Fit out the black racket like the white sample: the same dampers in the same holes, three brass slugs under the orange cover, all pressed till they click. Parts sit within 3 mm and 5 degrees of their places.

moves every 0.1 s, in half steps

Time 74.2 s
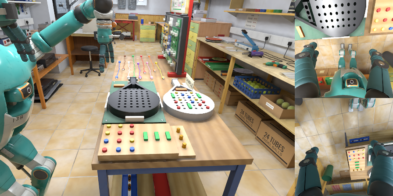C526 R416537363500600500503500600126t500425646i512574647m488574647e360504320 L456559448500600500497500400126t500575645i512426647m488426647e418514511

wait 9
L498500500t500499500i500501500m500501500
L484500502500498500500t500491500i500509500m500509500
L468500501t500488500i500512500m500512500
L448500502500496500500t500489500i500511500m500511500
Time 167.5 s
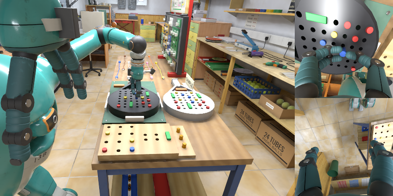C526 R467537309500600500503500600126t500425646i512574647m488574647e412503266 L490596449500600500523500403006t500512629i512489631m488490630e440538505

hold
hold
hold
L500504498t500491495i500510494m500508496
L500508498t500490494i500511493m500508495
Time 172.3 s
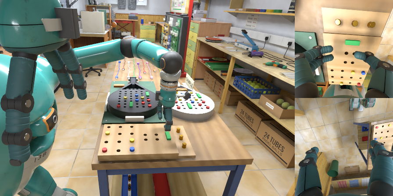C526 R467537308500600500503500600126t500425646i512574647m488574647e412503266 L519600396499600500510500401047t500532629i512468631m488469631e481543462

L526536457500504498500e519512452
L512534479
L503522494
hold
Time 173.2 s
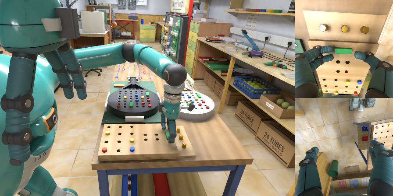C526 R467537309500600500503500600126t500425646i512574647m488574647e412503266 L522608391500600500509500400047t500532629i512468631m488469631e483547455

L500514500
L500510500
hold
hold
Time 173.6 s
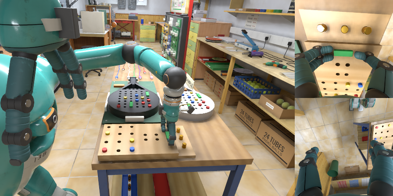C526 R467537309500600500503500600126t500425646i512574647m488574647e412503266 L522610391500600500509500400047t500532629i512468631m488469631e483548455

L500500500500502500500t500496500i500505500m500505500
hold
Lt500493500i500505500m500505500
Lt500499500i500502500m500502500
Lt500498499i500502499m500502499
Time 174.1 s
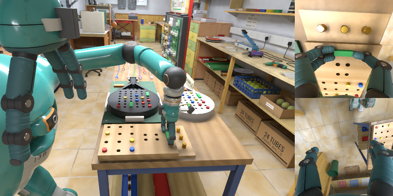C526 R467537309500600500503500600126t500425646i512574647m488574647e412503266 L522610391500600500508500400040t500529630i512472631m488472631e483548455

Lt500496498i500504498m500504498
Lt500493498i500505498m500505498
Lt500494498
Lt500494498i500505499m500505499
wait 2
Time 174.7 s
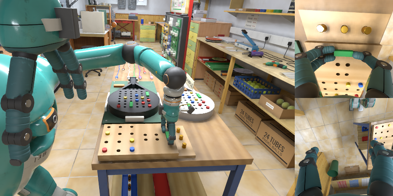C526 R467537309500600500503500600126t500425646i512574647m488574647e412503266 L522610391500600500508500400038t500528629i512472630m488473630e483548455

L500490500
L500480500
L500472500
L500466500
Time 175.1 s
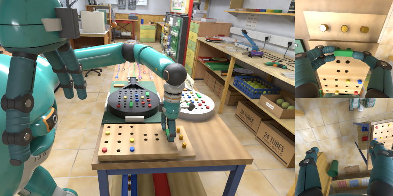C526 R467537309500600500503500600126t500425646i512574647m488574647e412503266 L522607391500600500508500400038t500528629i512472630m488473630e483546455

L495456507
L486448520
L468452542
L454462561
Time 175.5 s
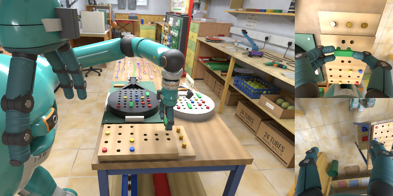C526 R467537308500600500503500600126t500425646i512574647m488574647e412503266 L520597394500600500508500400038t500528629i512472630m488473630e480541461

L446478574
L440490581
L438496581
L438498581e440488577
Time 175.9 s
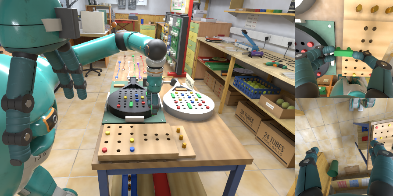C526 R467537309500600500503500600126t500425646i512574647m488574647e412503266 L506593414501600500508500400038t500528629i512472630m488473630e470539479

L438500581
L440500581
L440500581
L440500581
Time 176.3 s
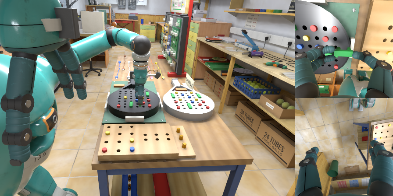C526 R467537308500600500503500600126t500425646i512574647m488574647e412503266 L494593430501600500508500400038t500528629i512472630m488473630e454537496

L440500581
L438500581
L438500581
L440500579
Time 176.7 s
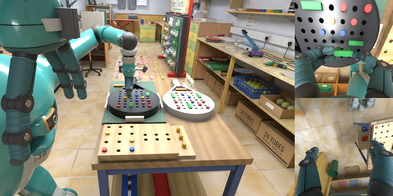C526 R467537309500600500503500600126t500425646i512574647m488574647e412503266 L481593448501600500508500400038t500528629i512472630m488473630e431537508

L444506574
L451512566
L466518544
L482522524
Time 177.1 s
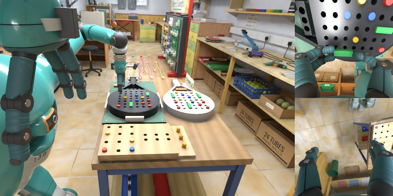C526 R467537309500600500503500600126t500425646i512574647m488574647e412503266 L469595463501600500508500400038t500528629i512472630m488473630e411536512

L493514511
hold
L500500500
hold
hold
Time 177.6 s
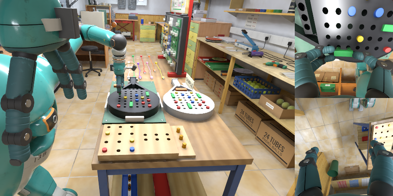C526 R467537309500600500503500600126t500425646i512574647m488574647e412503266 L468597465500600500508500400038t500528629i512472630m488473630e409536512

L500504500500498500500
L500510500
L500510500500498500500
L500508500
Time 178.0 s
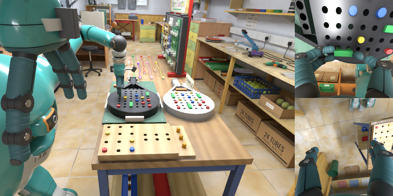C526 R467537309500600500503500600126t500425646i512574647m488574647e412503266 L468599465500600500509500400038t500528629i512472630m488473630e409536512

L500508500
L500508500e502508502
L500508500
L500508500
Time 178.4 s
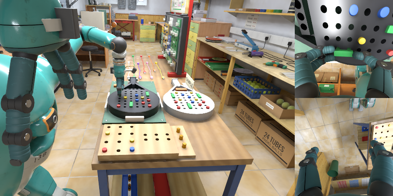C526 R467537309500600500503500600126t500425646i512574647m488574647e412503266 L468601465500600500509500400038t500528629i512472630m488473630e410537512

L500508500
hold
L500502500
hold
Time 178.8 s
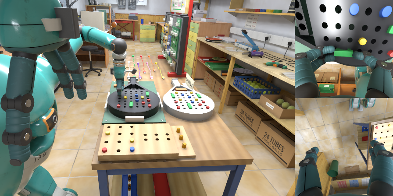C526 R467537309500600500503500600126t500425646i512574647m488574647e412503266 L468602466500600500509500400038t500528629i512472630m488473630e410537512

hold
L500502498t500491496i500508497m500508497
L500506498t500485493i500513495m500513495
L500510500t500482492i500516494m500516494
L500510500m500516493
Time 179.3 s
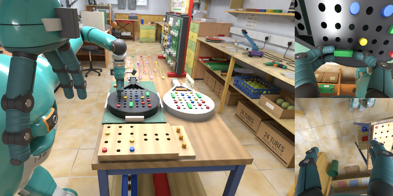C526 R467537309500600500503500600126t500425646i512574647m488574647e412503266 L468603465500600500509500400037t500527629i512473630m488473630e410537512

L500510500
L500512500
L500512500
L500516500
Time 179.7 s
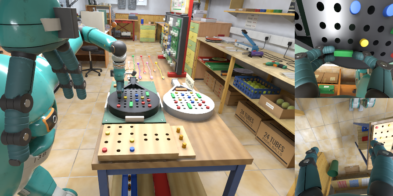C526 R467537308500600500503500600126t500425646i512574647m488574647e412503266 L468604465501600500509500400037t500527629i512473630m488473630e410537512

L500520500
L500524500
hold
L502502502500500500500
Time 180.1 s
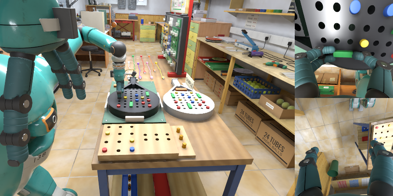C526 R467537308500600500503500600126t500425646i512574647m488574647e412503266 L468605465501600500509500400036t500527627i512473629m488474628e410537512

L500502502500500502500
hold
L500504500
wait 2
L498504500t500484493i500514496m500513496
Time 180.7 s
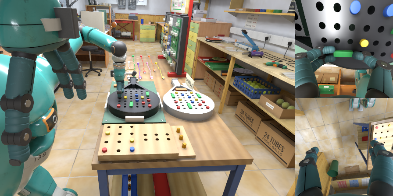C526 R467537308500600500503500600126t500425646i512574647m488574647e412503266 L468605465501600500509500400036t500527628i512473629m488474629e410537512

L498502500t500493497i500506498m500506498
Lt500501500i500501500m500501500
L500502500t500502500i500499500m500499500
Lt500503500i500498500m500498500
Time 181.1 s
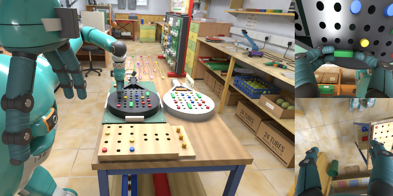C526 R467537309500600500503500600126t500425646i512574647m488574647e412503266 L468605466501600500509500400039t500529628i512472630m488473629e410537512

L500498500t500503501i500497501m500497500
L500490500
L500482500t500501500i500498500
L499486510t500501500m500499500
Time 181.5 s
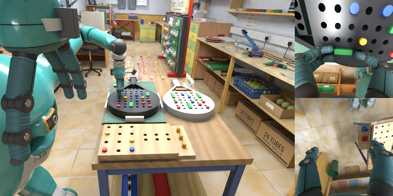C526 R467537308500600500503500600126t500425646i512574647m488574647e412503266 L468602466501600500509500400044t500531629i512469630m488470629e410537512

L496494519m500499501
Lm500498501
L498500504i500500501
Lt500501500
Lt500494500i500504500m500505500
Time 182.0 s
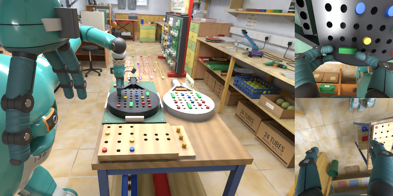C526 R467537309500600500503500600126t500425646i512574647m488574647e412503266 L467602468500600500509500400046t500532629i512469630m488469630e407537512

Li500505500m500505500
Li500505500m500505500
Lt500497500i500505500m500505500
Lt500498500i500505500m500505500
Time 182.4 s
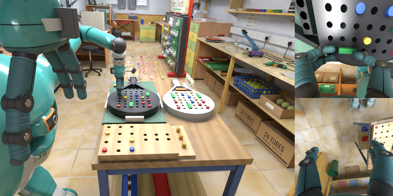C526 R467537309500600500503500600126t500425646i512574647m488574647e412503266 L467602468500600500509500400035t500526629i512474631m488474630e407537512

Lt500498500i500505500m500505500
Lt500498500i500505500m500505500
Lt500497500i500505500m500505500
Lt500497500i500505500m500505500
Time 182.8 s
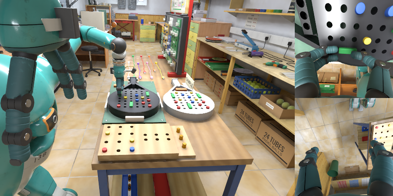C526 R467537309500600500503500600126t500425646i512574647m488574647e412503266 L467602468500600500509500400027t500524629i512479630m488480630e407537512

Lt500496500i500505500m500505500
Lt500496500i500505500m500505500
Lt500496500i500505500m500505500
Lt500496500i500505500m500505500
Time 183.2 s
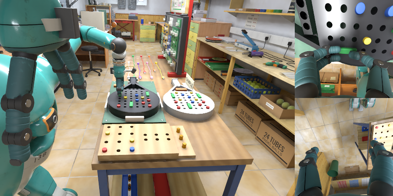C526 R467537309500600500503500600126t500425646i512574647m488574647e412503266 L467602468500600500509500400017t500520629i512485631m488486630e407537512

Lt500496500i500505500m500505500
Lt500496500i500505500m500505500
Lt500496500i500505500m500505500
Lt500495500i500505500m500505500
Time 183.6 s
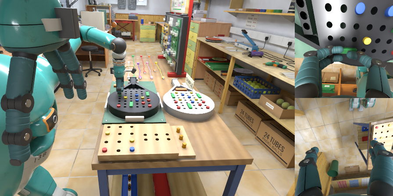C526 R467537309500600500503500600126t500425646i512574647m488574647e412503266 L467602468500600500509500400005t500514630i512492631m488492630e407537512

Lt500495500i500504500m500504500
Lt500495500i500503500
Lt500495500
Lt500498500
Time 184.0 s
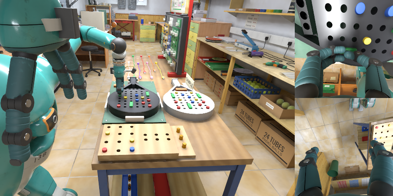C526 R467537309500600500503500600126t500425646i512574647m488574647e412503266 L467602468500600500509500400000t500508630i512496631m488496630e407537512

Lt500498498i500503499m500503499
Lt500494495i500506496m500506496
Lt500490492i500509494m500509494
Lt500491494i500507495m500507495
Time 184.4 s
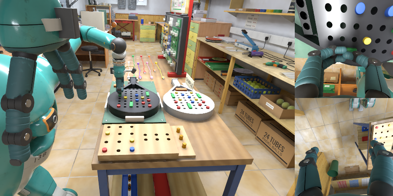C526 R467537309500600500503500600126t500425646i512574647m488574647e412503266 L467602468500600500509500400000t500505627i512499629m488499629e407537512

L500502500t500496498i500503499m500503499
L502506500t500500501i500500501m500500501
L500510500t500502501i500499501m500499501
L500512500i500498501m500498501
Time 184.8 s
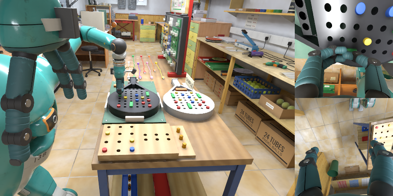C526 R467537308500600500503500600126t500425646i512574647m488574647e412503266 L467602468501600500509500400000t500505628i512498629m488498630e407537512

L500516500t500496498i500502499m500503498
L500518500t500492496i500506497m500507496
L500522500t500491495i500508497m500508495
L498524502
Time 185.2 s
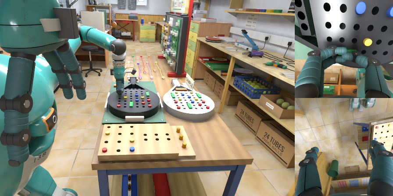C526 R467537308500600500503500600126t500425646i512574647m488574647e412503266 L468603468501600500509500400000t500504625i512499626m488499628e408537512

L498524502t500492497
Li500506499
hold
hold
L500504500
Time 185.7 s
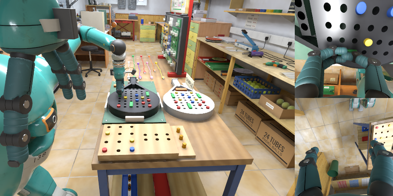C526 R467537308500600500503500600126t500425646i512574647m488574647e412503266 L468603468502600500510500400000t500503625i512499626m488499628e407537512

L500488498t500493498
L501478488t500498499i500501500m500501499
L499474470t500508502i500491501m500491501
L500480440t500514503i500486502m500487502
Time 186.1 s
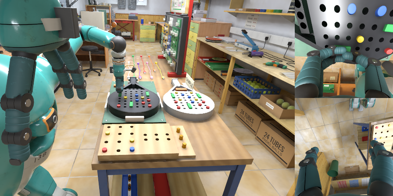C526 R467537309500600500503500600126t500425646i512574647m488574647e412503266 L467599463501600500509500400000t500507627i512495628m488495629e410537512

L503488413t500514503i500486502m500486502
L503496399
L503498393
L502500391t500501500e620498459
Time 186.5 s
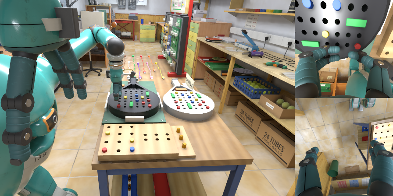C526 R467537309500600500503500600126t500425646i512574647m488574647e412503266 L468598443500600501509501400017t500518629i512484630m488484631e431537508

L502502391e621494443
L502500391e617494431
L502500391e612496418
L502500391e603496407
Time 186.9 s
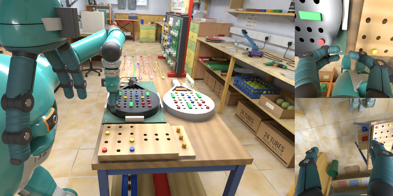C526 R467537309500600500503500600126t500425646i512574647m488574647e411503266 L468598419500600501509501400018t500519629i512483630m488483631e457536493

L502502391e592498400
L502500391e579498395
L502502391e565492390
L502504391
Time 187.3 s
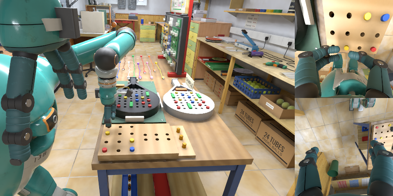C526 R467537309500600500503500600126t500425646i512574647m488574647e412503266 L468598392500600501509501400018t500519629i512483630m488483631e475535469

L501506393
L501518401
L501530415
L500536448
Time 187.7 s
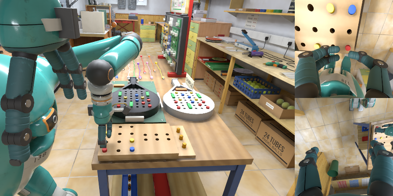C526 R467537308500600500503500600126t500425646i512574647m488574647e412503266 L468603372500600501509501400018t500519629i512483630m488483631e483537446

L501534476
L501520494
L500506500
hold
hold
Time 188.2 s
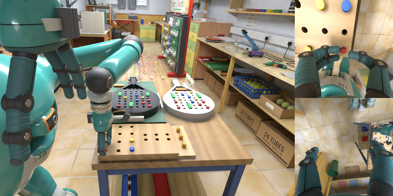C526 R467537309500600500503500600126t500425646i512574647m488574647e412503266 L468607370500600500509500400018t500519629i512483630m488483631e484540442

L500506500
L498514500
L498516498
L498516498t500495500i500504500m500504500
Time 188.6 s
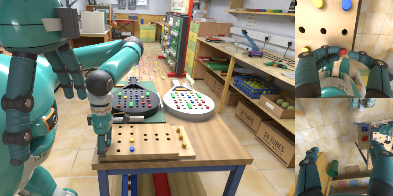C526 R467537309500600500503500600126t500425646i512574647m488574647e412503266 L468609370500600500509500400018t500519629i512483630m488483631e485541442

Lt500494500i500505500m500505500
L500506500m500505500
Lt500496500i500505500m500505500
Lt500502500i500505500m500505500
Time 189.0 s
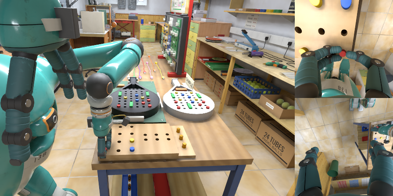C526 R467537309500600500503500600126t500425646i512574647m488574647e412503266 L468610370500600500509500400008t500513629i512488631m488488631e485542442

Lt500501499i500501499m500501499
Lt500497497i500502498m500502498
Lt500493496i500503497m500504497
Lt500492496i500505497m500505497
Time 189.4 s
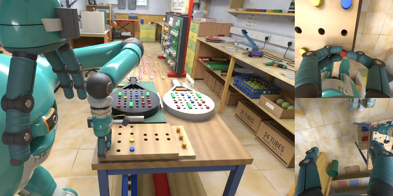C526 R467537308500600500503500600126t500425646i512574647m488574647e412503266 L468610370500600500509500400007t500513628i512489630m488490630e485542442

Lt500494498i500505498m500505498
L500498500t500496498m500504498
L500492500
L500482500
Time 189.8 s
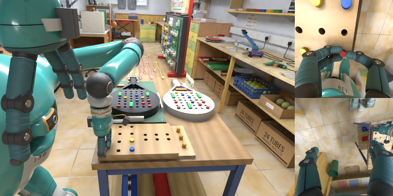C526 R467537309500600500503500600126t500425646i512574647m488574647e412503266 L468610370500600500509500400006t500512628i512489630m488489630e485542442

L500472500e496476502
L500464502
L501456510500494500500
L500448522500490500500
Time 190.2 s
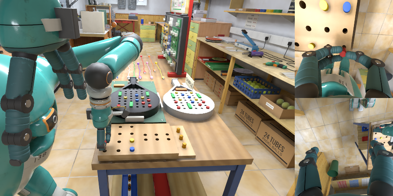C526 R467537308500600500503500600126t500425646i512574647m488574647e412503266 L468603370500600500510500400006t500512628i512489630m488489630e483537443

L499452546500488500500
L499462568500484500500
L501478586500480500500
L500490597500478502500e461492601
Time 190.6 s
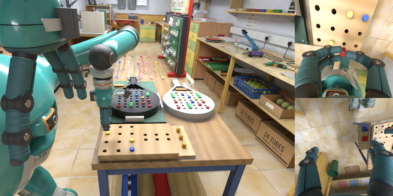C526 R467537308500600500503500600126t500425646i512574647m488574647e412503266 L468594382501600500521499402006t500512628i512489630m488489630e478533459

L501496600502476502500
L501498600502474500500t500496499
L501500600500474500500
L501500600500476500500i500505497
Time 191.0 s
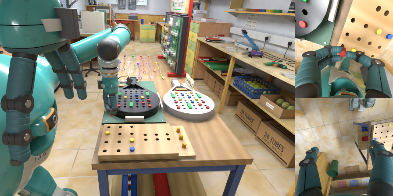C526 R467537308500600500503500600126t500425646i512574647m488574647e412503266 L468593404500600500539499408006t500512628i512489630m488489630e466533482

L499500601502476502500
L499500601502476502500
L501500600502476500500
L500502599502478500500
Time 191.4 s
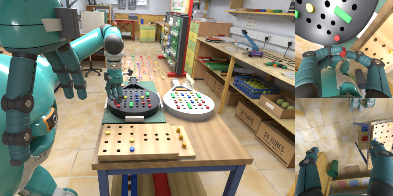C526 R467537308500600500503500600126t500425646i512574647m488574647e412503266 L468593430500600500558500418006t500512629i512489630m488489630e446535501

L500506593502480500500
L501512580502484500500
L502518554500490500500
L501522530500494500500
